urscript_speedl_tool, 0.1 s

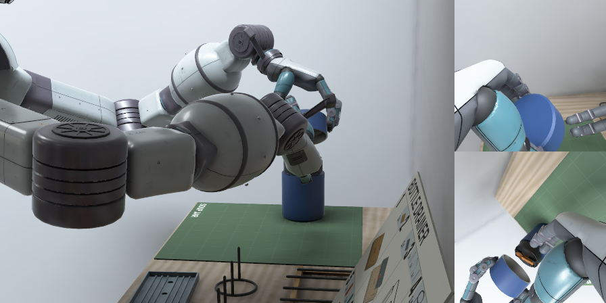R 143 284 1495, 4 -19 98, 30 94 17, 116, tips 21 -10 153, 30 126 154, 6 126 154. L 163 281 1622, -2 82 -57, -100 3 8, 88, tips 22 -3 154, 30 -112 155, 6 -111 154. Base. Camera 505, 0 21 98, 100 2 0

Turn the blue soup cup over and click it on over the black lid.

speedl(in_tool([-0.002, -0.001, -0.012, 0.00, 0.00, 0.00]), a=5) # right
rq_move(6) # right
set_thumb([0.000, 0.000, 0.000]) # right
set_index([0.000, 0.000, 0.000]) # right
set_middle([0.000, 0.000, 0.000]) # right
speedl(in_tool([-0.025, 0.004, 0.011, -0.06, -0.66, -0.07]), a=5) # left
rq_move(99) # left
set_thumb([0.000, 0.000, 0.000]) # left
set_index([0.000, 0.000, 0.000]) # left
set_middle([0.000, 0.000, 0.000]) # left
set_base([0.000, 0.000, 0.00])
